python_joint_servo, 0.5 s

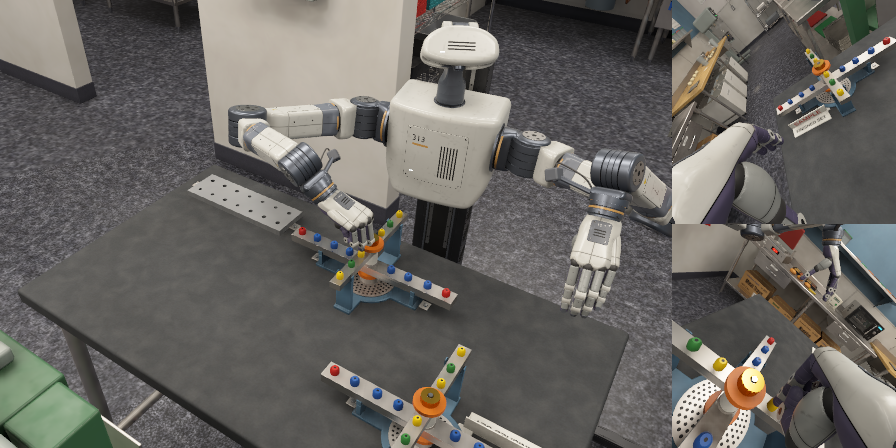R joints 101 41 -85 95 125 -59 -35, 525 -42 135, 4 20 -98, 8 98 20, 0, tips 21 43 81, 17 46 124, 6 44 74, -10 40 66, -22 39 60. L joints 96 64 -58 95 78 -94 27, 552 384 214, 1 0 -100, -100 0 -1, 96, tips 15 12 123, 21 -106 124, 4 -106 125, -13 -107 122, -28 -104 102. Torso joints 546. Base. Camera 1465 308 971, -73 -32 -61, -41 91 2
right.servo_j([1.758, 0.711, -1.486, 1.655, 2.175, -1.025, -0.612])
right.gripper.move(0.000)
right.move_thumb(0.021, 0.043, 0.081)
right.move_index(0.017, 0.046, 0.124)
right.move_middle(0.006, 0.044, 0.074)
right.move_ring(-0.010, 0.040, 0.066)
right.move_little(-0.022, 0.039, 0.060)
left.servo_j([1.676, 1.124, -1.017, 1.663, 1.353, -1.647, 0.467])
left.gripper.move(0.096)
left.move_thumb(0.015, 0.012, 0.123)
left.move_index(0.021, -0.106, 0.124)
left.move_middle(0.004, -0.106, 0.125)
left.move_ring(-0.013, -0.107, 0.122)
left.move_little(-0.028, -0.104, 0.102)
torso.move(0.546)
base.move(0.000, 0.000, 0.000)

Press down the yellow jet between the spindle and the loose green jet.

right.servo_j([1.794, 0.652, -1.478, 1.535, 2.202, -1.117, -0.633])
right.move_thumb(0.021, 0.044, 0.081)
right.move_index(0.017, 0.049, 0.125)
right.move_ring(-0.010, 0.040, 0.067)
left.servo_j([1.676, 1.121, -1.018, 1.657, 1.351, -1.647, 0.464])
